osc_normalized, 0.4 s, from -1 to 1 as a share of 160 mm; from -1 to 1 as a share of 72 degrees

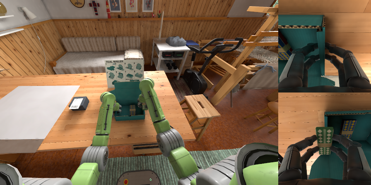R 567 -83 978, 19 -1 -98, 1 100 -1, 37, tips 18 -26 146, 18 27 146, -18 23 145, -18 -23 145. L 583 162 892, 29 -1 -96, 3 100 0, 3, tips 19 5 144, 18 -14 142, -18 -13 143, -18 6 143. Base. Head -4 45. Camera 111 -6 1575, 71 -5 -71, -7 -100 0

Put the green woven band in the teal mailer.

[0.031, 0.528, -0.158, 0.000, 0.000, 0.000, 0.64, 0.000, 0.000, 0.000, 0.000, 0.000, 0.000, 0.000, 0.000, 0.000, 0.000, 0.000, 0.000, 0.001, 0.005, -0.002, 0.000, 0.000, 0.000, 1.00, 0.000, 0.000, 0.000, 0.000, 0.000, 0.000, 0.000, 0.000, 0.000, 0.000, 0.000, 0.000, 0.000, 0.000, 0.000, 0.000, 0.000]
